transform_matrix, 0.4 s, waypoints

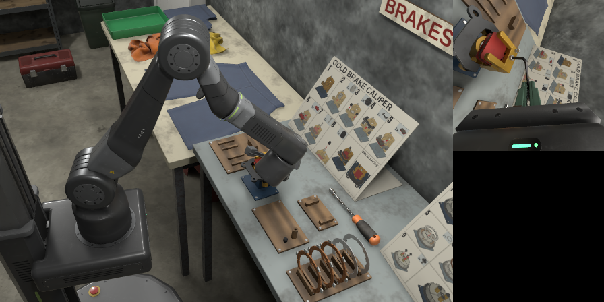R 613 56 151, 51 70 -50, 28 41 87, 4. Base. Camera 196 -799 970, 19 73 -66, 97 -23 2
matrix: -0.812 0.283 0.510 0.613 0.583 0.413 0.700 0.056 -0.013 0.865 -0.501 0.151; gripper: 0.004
base: 0.000 0.000 0.000

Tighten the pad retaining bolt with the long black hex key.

matrix: -0.847 0.265 0.462 0.614 0.532 0.426 0.731 0.056 -0.003 0.865 -0.502 0.157; gripper: 0.000
